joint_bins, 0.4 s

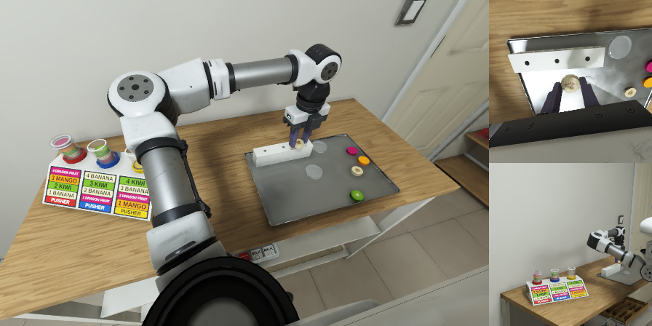R joints -17 109 85 104 71 90 83, 622 -293 109, 1 -1 -100, 16 -99 1, 34. Torso joints 567. Base. Head -15 49. Camera 245 -20 505, 63 -17 -75, -26 -97 0

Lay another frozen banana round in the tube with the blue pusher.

77 128 108 146 121 139 155 74 128 128 128 128 128 128
